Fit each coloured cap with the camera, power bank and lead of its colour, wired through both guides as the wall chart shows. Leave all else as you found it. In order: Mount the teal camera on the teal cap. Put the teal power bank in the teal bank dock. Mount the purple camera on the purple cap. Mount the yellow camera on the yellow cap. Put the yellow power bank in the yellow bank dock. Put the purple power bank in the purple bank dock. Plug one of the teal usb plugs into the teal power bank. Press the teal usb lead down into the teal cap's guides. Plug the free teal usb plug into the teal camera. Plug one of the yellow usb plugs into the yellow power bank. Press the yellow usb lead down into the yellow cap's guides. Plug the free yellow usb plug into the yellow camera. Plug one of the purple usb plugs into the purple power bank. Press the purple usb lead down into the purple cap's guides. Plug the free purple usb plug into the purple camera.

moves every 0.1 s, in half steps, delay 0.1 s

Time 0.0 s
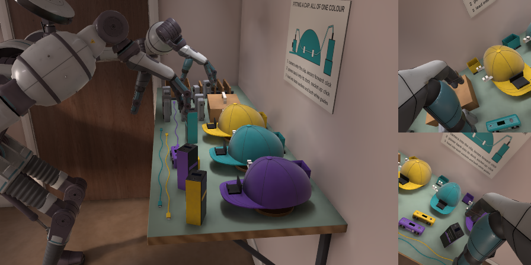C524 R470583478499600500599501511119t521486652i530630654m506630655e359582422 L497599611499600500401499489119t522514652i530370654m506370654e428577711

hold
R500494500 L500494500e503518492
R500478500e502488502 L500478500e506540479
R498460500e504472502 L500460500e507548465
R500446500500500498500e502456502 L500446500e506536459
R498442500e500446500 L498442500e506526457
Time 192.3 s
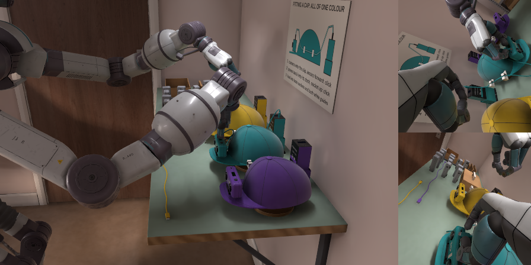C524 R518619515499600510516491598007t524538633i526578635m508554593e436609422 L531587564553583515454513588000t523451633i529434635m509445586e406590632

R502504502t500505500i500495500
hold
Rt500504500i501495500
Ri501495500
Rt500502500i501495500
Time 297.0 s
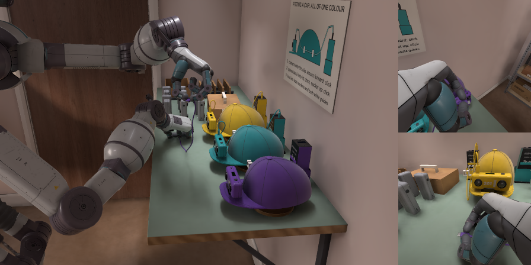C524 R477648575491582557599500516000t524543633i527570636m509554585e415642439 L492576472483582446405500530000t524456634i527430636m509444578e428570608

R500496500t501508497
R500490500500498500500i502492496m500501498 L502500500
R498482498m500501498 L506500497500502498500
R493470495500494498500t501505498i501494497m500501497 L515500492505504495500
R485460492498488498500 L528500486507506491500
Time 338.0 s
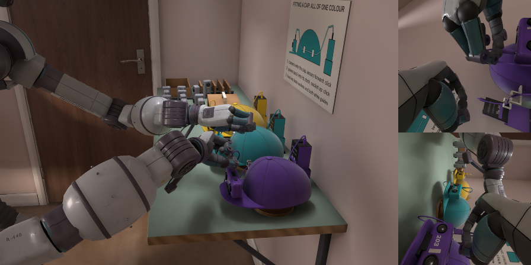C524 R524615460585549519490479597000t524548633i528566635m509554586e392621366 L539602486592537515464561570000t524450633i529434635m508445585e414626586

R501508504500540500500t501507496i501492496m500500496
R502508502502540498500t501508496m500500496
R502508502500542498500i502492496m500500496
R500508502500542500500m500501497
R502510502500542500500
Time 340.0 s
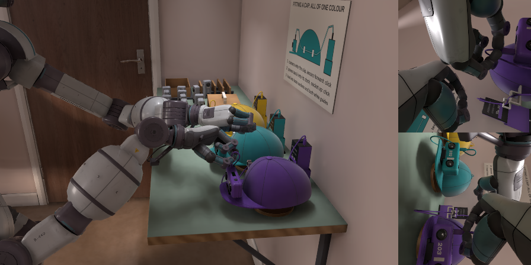C524 R524615458580548465550477584000t524545632i528571635m509554585e390648396 L539602486592537515464561570000t524450633i529434635m508445585e414626586

Rt501490501i498509500m499500507
Rt500497500i499503500m500501504
Rm500501502
R491494505 L489492519502502502500t500500499i500499500m500500501
R474486513 L471474555503504506500t500508501i499492501m500500504
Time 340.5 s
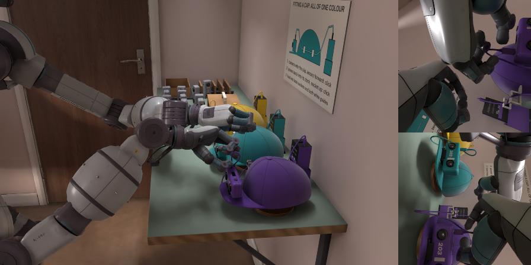C524 R524615458581548465550477584008t524537634i526579636m508554593e390648396 L539602487592537515464561570000t524450633i529433635m508445585e414625587

R457476517 L456456585505506509500t500516502i498484500m500500507e487444611
R443470517498500502500 L449452596505508511500t500518501i497483500m500500507
R437466504497498504500t500497500i500503500 L449456596507508511500t500512500
R435464487499494506500t500495500i499505500 L451466594506508513500
R438458465499490510500 L451472594506508513500i500499500e458428615
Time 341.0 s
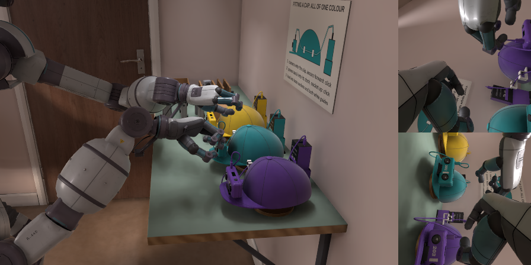C524 R510608460581549466548479585012t524535634i526581636m508554593e387647393 L527592509589544512463555575018t524468634i526415635m508445593e408611615

R442452448498486516500 L449478598504508513500t501500500e448426614
R451446429497480522500 L448486602506508513500i500501500e439428611
R459444416496474528500 L448492602506508513500t501499500e430430604
R464442406496472530500 L448496602507508511500t500499500e422428599
R465438402498472530500 L446496602505508511500i500501500
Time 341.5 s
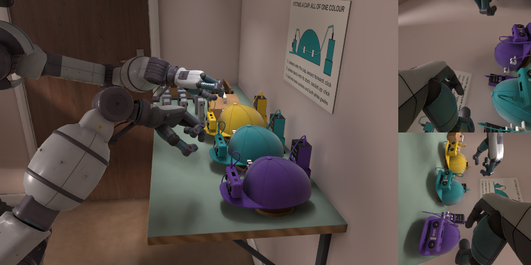C524 R498595444576562479535489593016t524533634i525584636m508554593e385628367 L514589534585551508464547580017t525468634i526416635m508445593e393594641

R468444411498474530500e491410420 L446498602504508513500
R472448422499476526500e496424443 L448494602506508513500
R478462439497480522500e497444461 L448496604506508513500
R486470454498486516500 L448498604506508513500
R492482473499492510500 L448498604504508513500
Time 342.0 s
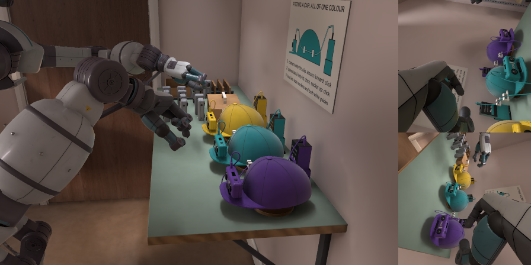C524 R491585427566575491518496598016t524533634i525584636m508554593e383611354 L501589559581559506465539585016t524468634i526416635m508445593e370575660

L448496602504508513500
R501498496 L448496602504508513500
L448494602506508513500
R500500498 L448494602506508513500
L448492602507508511500
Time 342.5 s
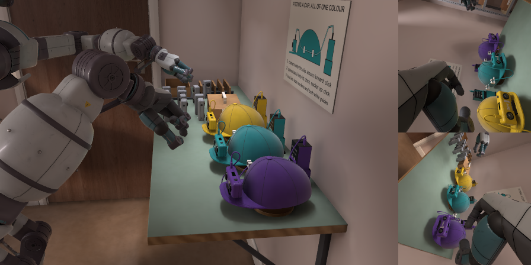C524 R490584425564576492517496598016t524533634i525584636m508554593e383610353 L488588584575566504468532589016t524468634i526416635m508445593e347561670

L448490602505508511500
L448488600504508513500
L453486593504508513500
L459488581505506511500
L469490563505504507500
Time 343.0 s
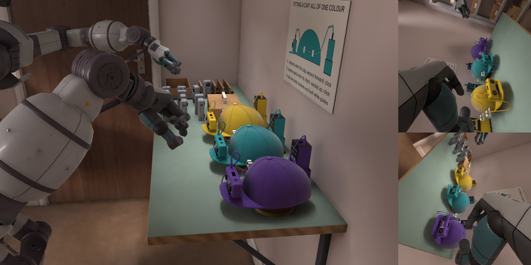C524 R490584425564576492517496598016t524533634i525584636m508554593e383610353 L475585607570572502471526592016t524468634i526416635m508445593e328557672

L478494545503502504500
L488496527501502504500
L494498513
L499500504
hold
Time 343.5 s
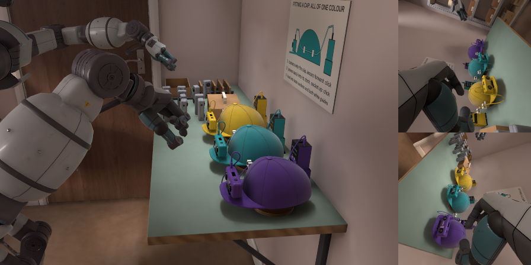C524 R490584425564576492517496598016t524533634i525584636m508554593e383610353 L472584614568574502472524593016t524468634i526416635m508445593e324556672

hold
hold
hold
hold
hold
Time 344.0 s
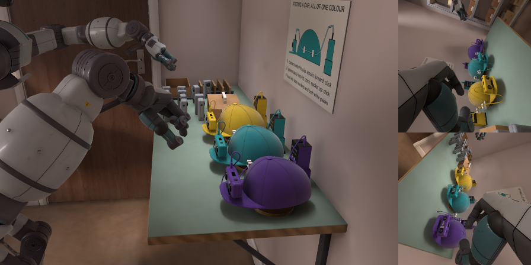C524 R490584425564576492517496598016t524533634i525584636m508554593e383610353 L472584614568574502472524593016t524468634i526416635m508445593e324556672

hold
hold
hold
hold
hold
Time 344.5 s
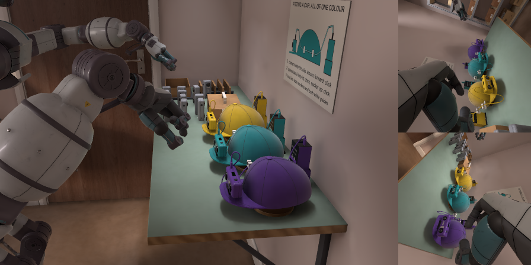C524 R490584425564576492517496598016t524533634i525584636m508554593e383610353 L472584614568574502472524593016t524468634i526416635m508445593e324556672

done
